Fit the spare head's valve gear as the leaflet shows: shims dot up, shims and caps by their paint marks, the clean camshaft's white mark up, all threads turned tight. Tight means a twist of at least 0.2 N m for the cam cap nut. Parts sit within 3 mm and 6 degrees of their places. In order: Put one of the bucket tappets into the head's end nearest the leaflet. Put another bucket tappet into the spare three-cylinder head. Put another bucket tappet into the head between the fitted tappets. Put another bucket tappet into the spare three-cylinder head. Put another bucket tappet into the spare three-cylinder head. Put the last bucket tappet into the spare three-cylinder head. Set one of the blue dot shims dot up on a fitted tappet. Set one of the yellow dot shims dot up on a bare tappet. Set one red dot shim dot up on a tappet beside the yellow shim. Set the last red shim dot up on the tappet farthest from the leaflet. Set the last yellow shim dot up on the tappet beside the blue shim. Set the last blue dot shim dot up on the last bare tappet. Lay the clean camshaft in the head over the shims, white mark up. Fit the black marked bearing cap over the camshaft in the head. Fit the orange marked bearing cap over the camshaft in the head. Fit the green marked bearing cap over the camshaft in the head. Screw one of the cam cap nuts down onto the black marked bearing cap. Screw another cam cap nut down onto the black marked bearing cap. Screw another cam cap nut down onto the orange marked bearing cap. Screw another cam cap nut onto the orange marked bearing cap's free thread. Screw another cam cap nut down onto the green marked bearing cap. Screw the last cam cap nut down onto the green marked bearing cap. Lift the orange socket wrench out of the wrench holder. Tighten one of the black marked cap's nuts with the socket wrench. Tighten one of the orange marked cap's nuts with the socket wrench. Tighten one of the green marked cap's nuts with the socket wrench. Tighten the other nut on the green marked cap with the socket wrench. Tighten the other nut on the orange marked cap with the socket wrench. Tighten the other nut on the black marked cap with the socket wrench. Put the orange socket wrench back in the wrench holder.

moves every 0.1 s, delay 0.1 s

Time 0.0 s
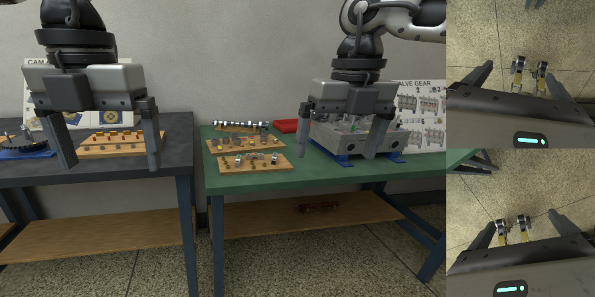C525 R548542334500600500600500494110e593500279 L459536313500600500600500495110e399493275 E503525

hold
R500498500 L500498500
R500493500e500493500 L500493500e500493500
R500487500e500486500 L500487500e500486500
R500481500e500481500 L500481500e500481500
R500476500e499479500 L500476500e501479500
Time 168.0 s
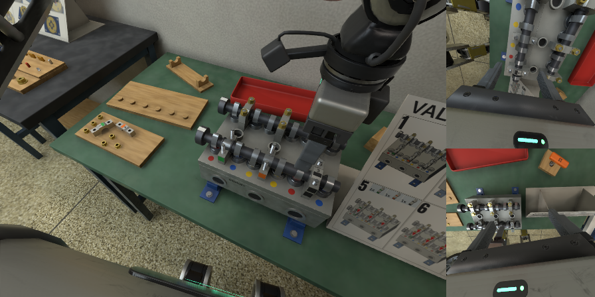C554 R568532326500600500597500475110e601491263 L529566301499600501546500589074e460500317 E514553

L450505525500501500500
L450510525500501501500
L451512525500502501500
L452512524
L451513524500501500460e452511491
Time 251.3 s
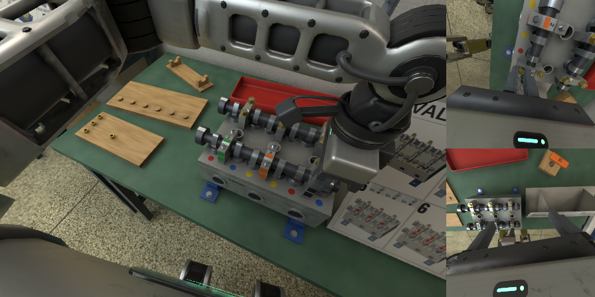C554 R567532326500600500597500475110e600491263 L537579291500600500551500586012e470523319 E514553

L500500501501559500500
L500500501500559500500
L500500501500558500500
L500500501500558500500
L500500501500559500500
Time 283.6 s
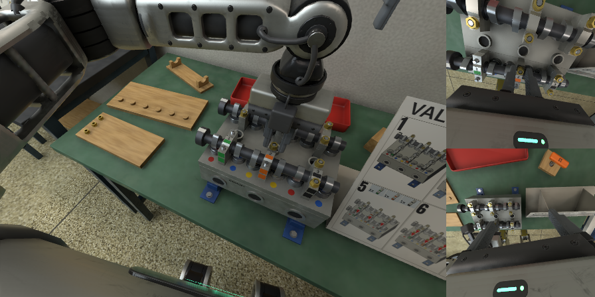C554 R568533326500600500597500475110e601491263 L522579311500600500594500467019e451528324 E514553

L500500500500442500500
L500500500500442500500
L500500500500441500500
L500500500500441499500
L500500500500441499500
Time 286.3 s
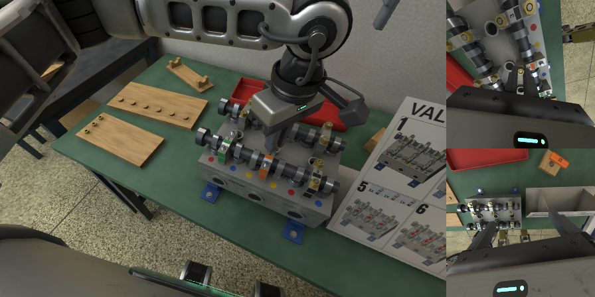C554 R568533326500600500597500475110e601491263 L522580311500600500414500448012e451524324 E514553

L500500500500525500500
L500500500500546500500
L500500500500556500500
L500500500500558500500
L500500500500559500500
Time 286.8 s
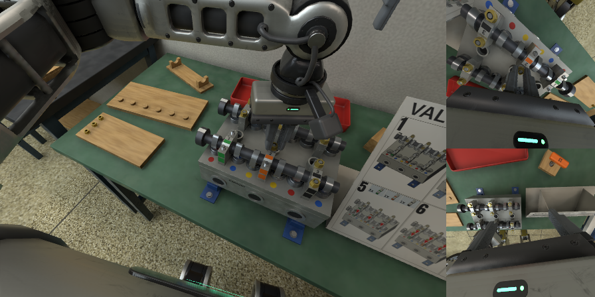C554 R568533326500600500597500475110e601491263 L522580311500600500401500513012e451525324 E514553

L500500500500559500500
L500500500500559500500
L500500500500559500500
L500500500500559500500
L500500500500559500500
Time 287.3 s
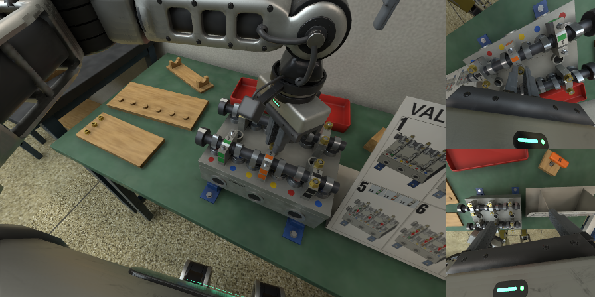C554 R567533326500600500597500475110e601491263 L522580311500600500466500594012e451526324 E514553

L500500500500558500500
L500500500500558500500
L500500500500559500500
L500500500500559500500
L500500500500559500500
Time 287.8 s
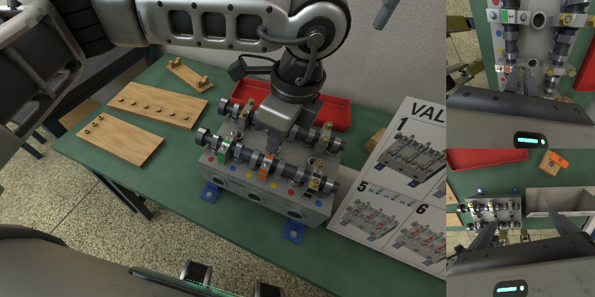C554 R568533326500600500597500475110e601491263 L522580311500600500568500573012e451527324 E514553

L500500500500559500500
L500500500500559500500
L500500500500559500500
L500500500500559500500
L500500500500559500500
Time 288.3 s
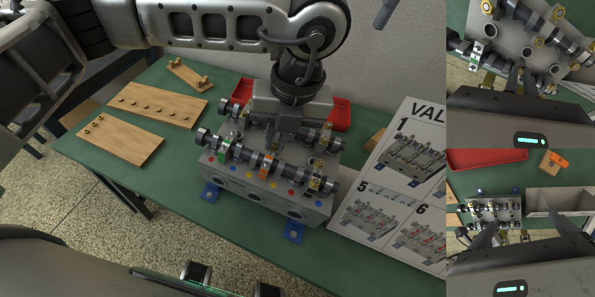C554 R568533326500600500597500475110e601491263 L522580311500600500596500473012e451528324 E514553

L500500500500558500500
L500500500500558500500
L500500500500559500500
L500500500500555500500
L501500500500535500500
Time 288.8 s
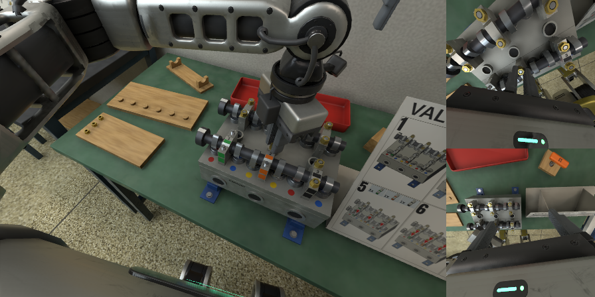C554 R568533326500600500597500475110e601491263 L522580311500600500522500402012e452529324 E514553

L501500500500513500510
L501500500500502499507
hold
hold
L499500500500496500500
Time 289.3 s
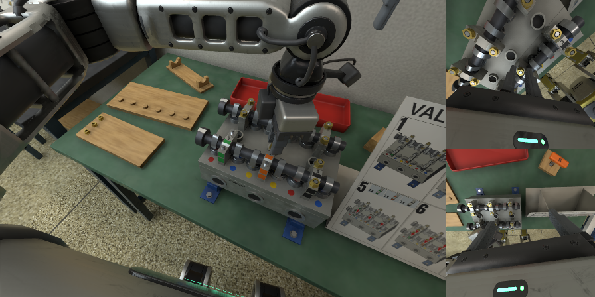C554 R568533326500600500597500475110e601491263 L523580311500600500501500400019e451529324 E514553

L499500500500478500500
L500500500500459500500
L500500500500449500500
L500500500500447500500
Re499500500 L500500500500447500500e500496500
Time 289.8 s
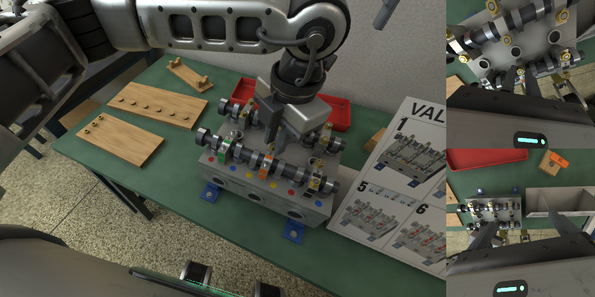C554 R568533326500600500597500475110e601491263 L522580311500600500558500419019e451529324 E514553

L500500500500447500500
L500500500499447500500
L500500500499448500500
L500500500500447500500
L500500500500447500500
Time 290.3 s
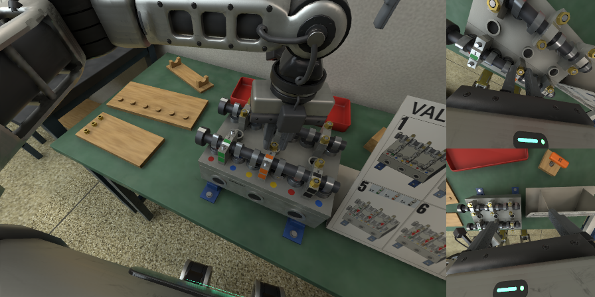C554 R568533326500600500597500475110e600490263 L522580311500600500600500503019e451528324 E514553

L500500500500447500500
L500500500500447500500
L500500500500447500500
L500500500500448500500
L500500500500448500500e499496500
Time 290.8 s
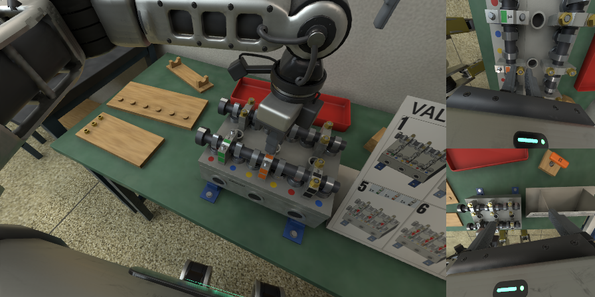C554 R567533326500600500597500475110e600490263 L522580311500600500553500585019e451527324 E514553

L500500500500451500500
L500500500500469500500
L500500500500488500500
hold
hold
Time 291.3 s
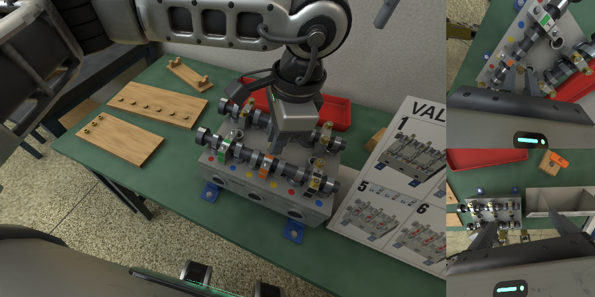C554 R568533326500600500597500475110e600490263 L522579311500600500498500600019e451526324 E514553

L500500500500501500489
hold
hold
hold
L500500500500503500500
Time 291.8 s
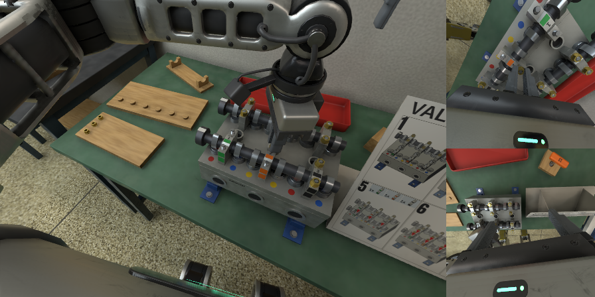C554 R568533326500600500597500475110e600490263 L522579311500600500499500600012e451526324 E514553

L500500500500522500496
L500500500500541500500
L500500500500551500500
L500500500500553500500
L500500500500553500500
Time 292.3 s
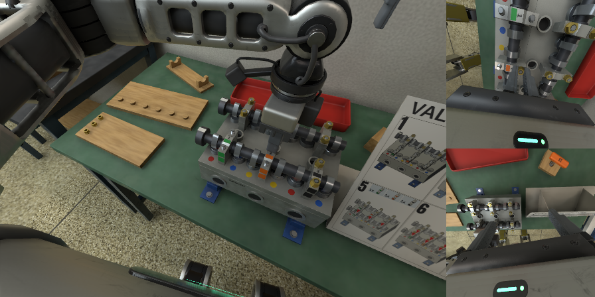C554 R567533326500600500597500475110e600490263 L522579311500600500556500583012e451527324 E514553

L500500500500552500500
L500500500500553500500
L500500500500553500500
L500500500500553500500
L500500500500553500500
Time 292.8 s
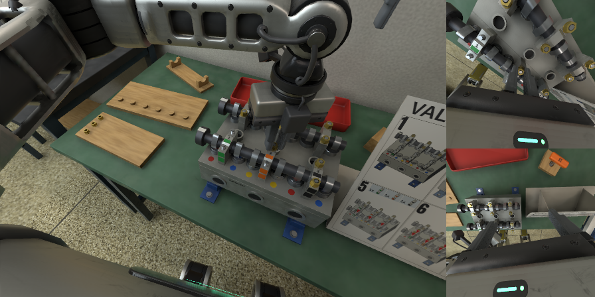C554 R568533326500600500597500475110e600490263 L522579311500600500600500500012e451528324 E514553

L500500500500553500500
L500500500500553500500
L500500500500553500500
L500500500500552500500
L500500500500552500500
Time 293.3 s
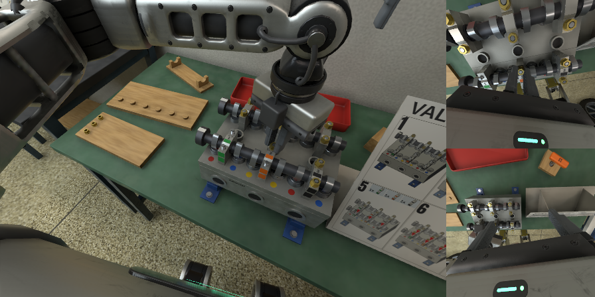C554 R568533326500600500597500475110e600490263 L522580311500600500555500417012e451528324 E514553

L500500500500549500500
L500500500500531500500
L500500500500512500500
hold
hold
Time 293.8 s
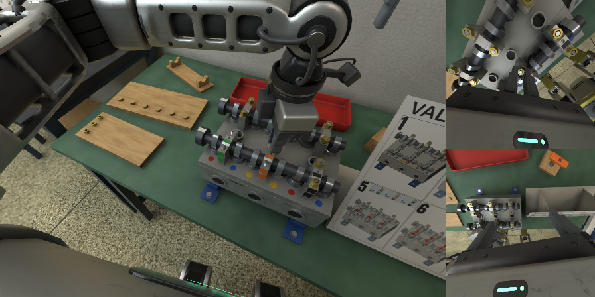C554 R568533326500600500597500475110e600490263 L522580311500600500501500400012e451529324 E514553

L500500500500500500510
L500500500500500500507
L500498500500499500500
L499487501500495500500
L496475502500489500500
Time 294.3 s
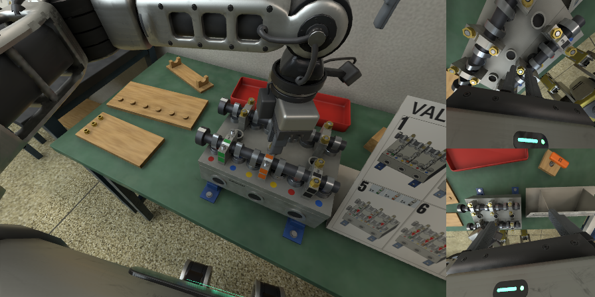C554 R568533326500600500597500475110e600490263 L522579311500600500502500400019e451529324 E514553

L488469504500478500500
L478471507500469500500
L467481511500463500500
L458492514500460500500e456493497
L452502515500457500500e450498494
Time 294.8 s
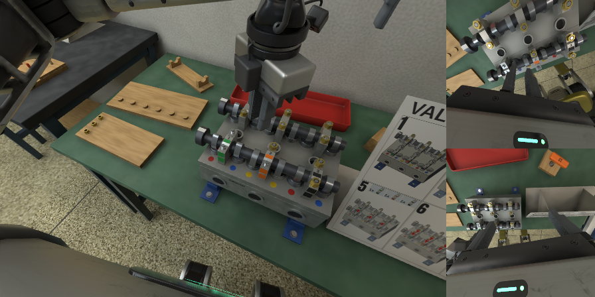C554 R568533326500600500597500475110e600490263 L511566315500600500551500414019e442522324 E514553

L450509516500454500500e447502490
L450514516499453500500e449508487
L451516516499454500500e453510484
L451517516500454500500e454508480
L451518515500454501505
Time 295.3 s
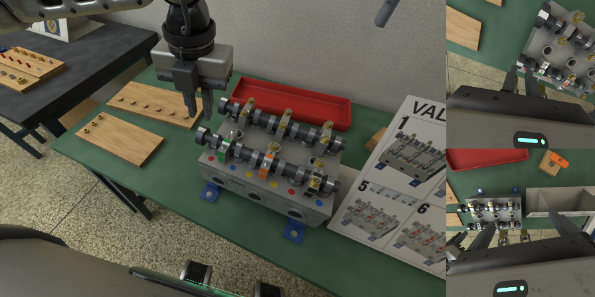C554 R567532326500600500597500475110e600490263 L484571324501600500598499482019e415524318 E514553

L451518516500454501500
L451518516500453500500
L451518516500453500500
L452518516500454500500
L452518516500454500500
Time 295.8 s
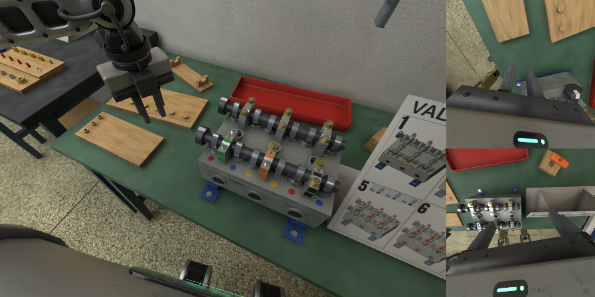C554 R568532326500600500597500475110e600490263 L458581332501600500577500564024e393528304 E514553

L451518516500454501500
L451518516500454501500
L451518516500454500500
L451518515500454500500
L451518516500454500500
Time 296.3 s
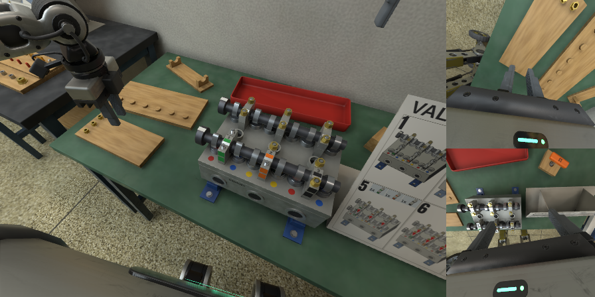C554 R568532326500600500597500475110e600490263 L431591341501600500501500600024e382531290 E514553

L451518516501454501500
L451518516501454501500
L452518515500454500500
L454517515500456500500e498499498
L463513512500467500500
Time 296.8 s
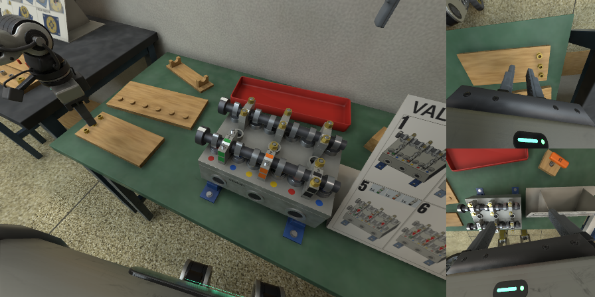C554 R568532326500600500597500475110e600490263 L405601349500600499424501565024e378532284 E514553

L474508509501479500500
L487505505501490501500
L496502502500497501500
hold
hold
